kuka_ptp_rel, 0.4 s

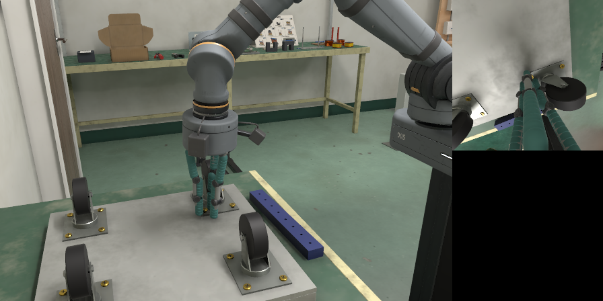R joints -36 50 43 92 -19 49 -49, 596 -30 827, 4 -8 -100, 45 -89 9, 20. Torso joints 695. Base. Camera 754 651 1215, -26 -90 -36, -96 29 -2

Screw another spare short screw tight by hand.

PTP_REL {A1 -0.11, A2 0.06, A3 0.19, A4 -0.45, A5 -0.28, A6 0.56, A7 2.53}
GRIP(0.0)
